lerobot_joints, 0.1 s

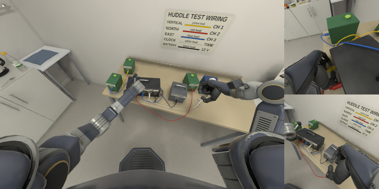R joints 85 46 -47 124 73 -102 20, 373 -299 304, 0 34 -94, 100 0 0, 9, tips 18 30 106, 18 64 108, 6 43 74, -10 40 66, -21 39 60. L joints -3 39 -43 60 -6 -91 134, 583 82 39, 35 -22 -91, -7 -98 21, 10, tips 18 -28 107, 18 -62 108, 7 -45 64, -10 -43 56, -22 -42 51. Torso joints 668. Base. Camera 107 -3 699, 58 -1 -81, -2 -100 0
{"right_j1.pos": 85.1, "right_j2.pos": 46.5, "right_j3.pos": -47.4, "right_j4.pos": 123.6, "right_j5.pos": 72.6, "right_j6.pos": -101.9, "right_j7.pos": 19.8, "right_grip.pos": 9, "right_thumb_x.pos": 17.6, "right_thumb_y.pos": 29.9, "right_thumb_z.pos": 106.3, "right_index_x.pos": 17.8, "right_index_y.pos": 64.2, "right_index_z.pos": 107.9, "right_middle_x.pos": 6.5, "right_middle_y.pos": 43.3, "right_middle_z.pos": 74.5, "right_ring_x.pos": -9.7, "right_ring_y.pos": 40.0, "right_ring_z.pos": 65.8, "right_little_x.pos": -21.3, "right_little_y.pos": 39.2, "right_little_z.pos": 59.9, "left_j1.pos": -3.4, "left_j2.pos": 39.1, "left_j3.pos": -42.6, "left_j4.pos": 59.6, "left_j5.pos": -6.4, "left_j6.pos": -90.8, "left_j7.pos": 134.1, "left_grip.pos": 11, "left_thumb_x.pos": 18.4, "left_thumb_y.pos": -28.4, "left_thumb_z.pos": 107.0, "left_index_x.pos": 18.5, "left_index_y.pos": -62.2, "left_index_z.pos": 107.7, "left_middle_x.pos": 6.5, "left_middle_y.pos": -45.0, "left_middle_z.pos": 63.7, "left_ring_x.pos": -10.2, "left_ring_y.pos": -43.1, "left_ring_z.pos": 55.8, "left_little_x.pos": -22.1, "left_little_y.pos": -42.0, "left_little_z.pos": 50.7, "t1.pos": 667.6, "forward.pos": 0.0, "left.pos": 0.0, "turn_left.pos": 0.0}

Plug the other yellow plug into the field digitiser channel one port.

{"right_j1.pos": 85.1, "right_j2.pos": 46.6, "right_j3.pos": -47.3, "right_j4.pos": 123.6, "right_j5.pos": 72.8, "right_j6.pos": -101.9, "right_j7.pos": 19.9, "right_grip.pos": 10, "right_thumb_x.pos": 17.6, "right_thumb_y.pos": 29.9, "right_thumb_z.pos": 106.3, "right_index_x.pos": 17.3, "right_index_y.pos": 64.7, "right_index_z.pos": 107.1, "right_middle_x.pos": 6.5, "right_middle_y.pos": 43.4, "right_middle_z.pos": 74.6, "right_ring_x.pos": -9.8, "right_ring_y.pos": 39.9, "right_ring_z.pos": 65.8, "right_little_x.pos": -21.1, "right_little_y.pos": 39.2, "right_little_z.pos": 60.0, "left_j1.pos": -1.9, "left_j2.pos": 39.7, "left_j3.pos": -44.5, "left_j4.pos": 62.6, "left_j5.pos": -5.8, "left_j6.pos": -93.5, "left_j7.pos": 133.9, "left_grip.pos": 10, "left_thumb_x.pos": 17.4, "left_thumb_y.pos": -29.6, "left_thumb_z.pos": 106.1, "left_index_x.pos": 17.4, "left_index_y.pos": -63.4, "left_index_z.pos": 107.9, "left_middle_x.pos": 6.5, "left_middle_y.pos": -45.4, "left_middle_z.pos": 69.0, "left_ring_x.pos": -10.2, "left_ring_y.pos": -41.1, "left_ring_z.pos": 59.8, "left_little_x.pos": -22.1, "left_little_y.pos": -41.0, "left_little_z.pos": 54.7, "t1.pos": 667.1, "forward.pos": 0.2, "left.pos": 0.0, "turn_left.pos": 0.0}
